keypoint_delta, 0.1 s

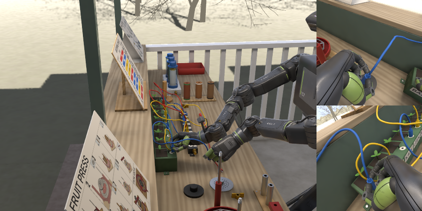R 43 783 1311, -77 53 -37, -43 0 90, 1, tips 18 36 106, 19 59 108, 6 45 63, -11 43 56, -22 42 51. L 182 727 1167, -53 73 43, 62 0 78, 1, tips 15 -36 105, 18 -59 107, 6 -45 62, -10 -43 55, -22 -42 51. Base. Camera 886, -1 40 92, 100 2 0

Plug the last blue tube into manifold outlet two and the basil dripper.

R493501511499500505503500496t499511495i502487492m500501499r500501499l500501499 L499502505498500496504500504t501491496i502510494m500500500r500500500l500500500 B500500500
